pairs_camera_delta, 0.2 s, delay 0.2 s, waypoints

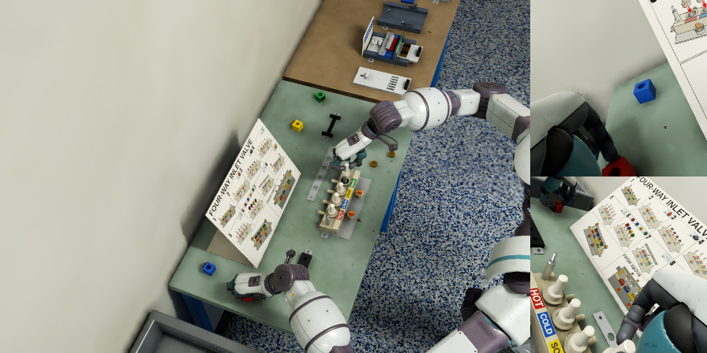R 284 -30 2019, 1 56 83, -98 18 -12, 1, tips 24 42 133, 27 72 135, 9 55 79. L -60 390 1881, -10 56 82, 99 13 4, 17, tips 24 -32 134, 26 -83 135, 8 -56 79. Base. Camera 1772, -7 -57 -82

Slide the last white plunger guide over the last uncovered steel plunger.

R: position x=+2 y=+6 z=+9 rotation rx=-0.1 ry=-0.1 rz=+0.1 grip=-1 thumb thumb_x=+1 thumb_y=+5 thumb_z=-2 index index_x=+1 index_y=-5 index_z=-2 middle middle_x=+0 middle_y=-1 middle_z=+0 | L: position x=-1 y=+0 z=+1 grip=-15 thumb thumb_x=+0 thumb_y=-5 thumb_z=-2 index index_x=+1 index_y=+7 index_z=-2 middle middle_x=+0 middle_y=+1 middle_z=+1 | base forward=-1 left=+0 turn_left=+0.0
